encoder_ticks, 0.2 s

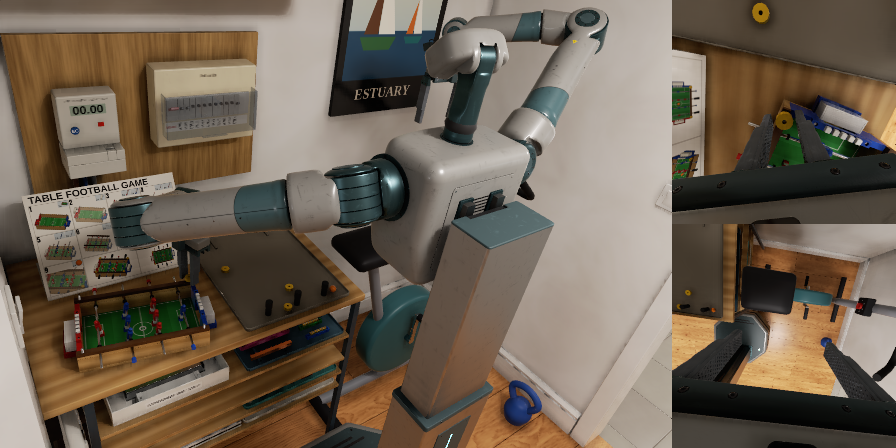R joints -15 130 22 117 127 -75 35, 462 -387 1376, 0 0 -100, 0 -100 0, 128. L joints 64 56 -91 96 72 -69 153, 559 384 922, 0 0 -100, -94 -34 0, 35. Torso joints 917. Base. Camera -569 806 1903, 65 -54 -53, -57 -81 14
1881,3532,2296,3379,3489,1191,2450,128,2773,2683,1009,3138,2870,1265,3792,35,917,0,0,2048

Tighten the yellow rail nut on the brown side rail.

1881,3533,2296,3379,3489,1191,2450,128,2773,2682,1009,3137,2870,1264,3792,0,917,0,0,2048
